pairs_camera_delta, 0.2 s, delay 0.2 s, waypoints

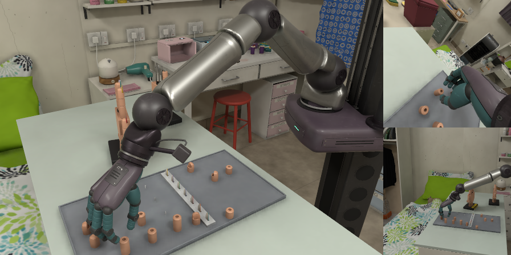R -135 199 609, 1 89 46, -65 36 -67, 25, tips 15 27 125, 21 67 125, 4 67 125, -12 67 122, -28 69 109. Base. Camera 528, 0 -89 -46

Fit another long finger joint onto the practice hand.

position x=-1 y=+11 z=+6 rotation rx=-0.2 ry=+0.4 rz=+0.5 grip=+1 thumb thumb_x=+0 thumb_y=+0 thumb_z=+0 index index_x=+0 index_y=+0 index_z=+0 middle middle_x=+0 middle_y=+1 middle_z=+1 ring ring_x=+0 ring_y=+0 ring_z=+0 little little_x=+0 little_y=-1 little_z=+0 | base forward=-1 left=-1 turn_left=+0.0
